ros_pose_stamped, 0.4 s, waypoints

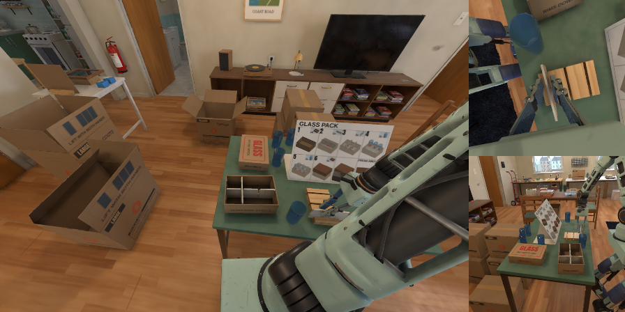R 267 -232 85, 3 25 -97, 99 -13 0, 20. Base. Camera 1 133 667, 70 -2 -72, -3 -100 0
pose: {position: {x: 0.2666, y: -0.2322, z: 0.0854}, orientation: {x: -0.745, y: -0.655, z: -0.094, w: 0.084}}
gripper: {position: 0.0198}
base: {forward: 0.0000, left: 0.0000, turn_left: 0.000}

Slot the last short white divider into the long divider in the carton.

pose: {position: {x: 0.2663, y: -0.2322, z: 0.0757}, orientation: {x: -0.745, y: -0.655, z: -0.093, w: 0.083}}
